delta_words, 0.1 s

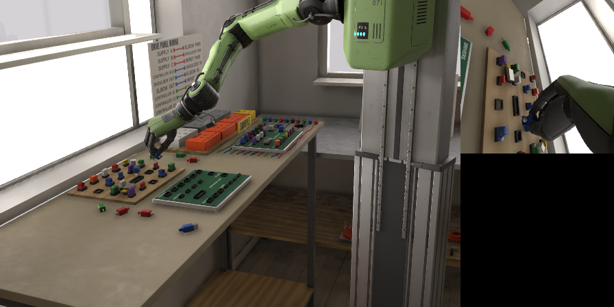R -236 450 1492, -33 87 37, -88 -13 -46, 2, tips 14 37 124, 24 59 126, 6 49 123, -10 42 56. Base. Camera 545, -1 30 95, 100 4 0

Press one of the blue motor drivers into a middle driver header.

R left 5 up 2 near 17 tipaway 3 ccw 13 tipright 2 close 2t503511496i498490497m500499500r500501499
